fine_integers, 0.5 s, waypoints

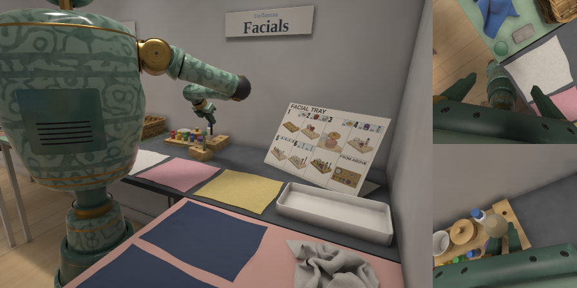R 389 -523 152, 35 -54 -77, -83 -56 1, 12. L 344 59 227, 0 0 -100, 0 -100 0, 110. Base. Camera -855 -193 448, 91 -26 -31, -27 -96 1
38881,-52278,15159,23670,-12477,8532,1228,34352,5925,22739,-31411,-14,9,11000,0,0,0

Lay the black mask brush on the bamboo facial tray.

44105,-58564,13618,24372,-11431,8842,861,34350,5939,22750,-31411,-14,6,11000,-2,-17,1
